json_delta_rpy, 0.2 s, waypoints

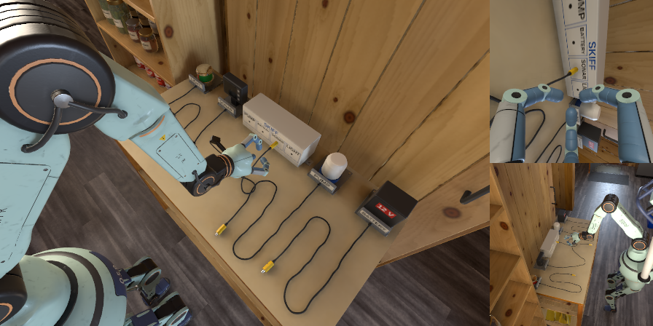R 572 -52 929, 85 -2 -52, 41 -59 70, 27, tips 0 -22 133, 18 11 133, -18 11 133. Base. Camera 242 -315 1553, 38 37 -85, 72 -70 1

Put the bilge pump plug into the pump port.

{"arm": {"position": {"x": -20.0, "y": -6.1, "z": 3.7}, "rotation": {"roll": -11.8, "pitch": 8.4, "yaw": 7.2}, "index": {"index_x": 0.1, "index_y": 0.0, "index_z": -0.1}, "middle": {"middle_x": -0.8, "middle_y": 0.2, "middle_z": 0.2}}}
